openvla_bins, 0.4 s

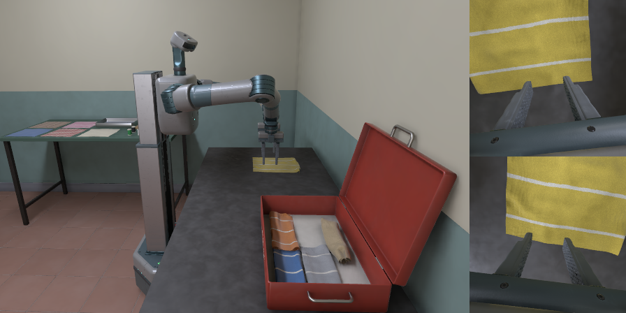R 190 30 1727, 1 94 34, 100 1 -5, 57. L 201 -36 1925, 1 96 30, -100 -1 6, 57. Base. Camera 625, -1 -95 -31

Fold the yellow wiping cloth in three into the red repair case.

126 143 133 127 128 128 113 127 143 133 128 128 129 113 128 128 128
